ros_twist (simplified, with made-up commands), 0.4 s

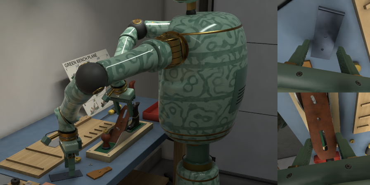R 351 36 1006, 0 -34 -94, 100 -1 0, 50. L 379 408 907, 1 -1 -100, 75 -67 1, 60. Base. Camera -441 1504 1616, 42 -86 -30, -90 -44 0

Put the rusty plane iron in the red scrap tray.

right_twist: {linear: {x: 0.000, y: 0.000, z: 0.000}, angular: {x: 0.00, y: 0.00, z: 0.00}}
right_gripper: {position: 0.040}
left_twist: {linear: {x: -0.022, y: -0.113, z: 0.168}, angular: {x: -0.31, y: -0.04, z: -0.29}}
left_gripper: {position: 0.046}
cmd_vel: {linear: {x: 0.000, y: 0.000}, angular: {z: 0.000}}
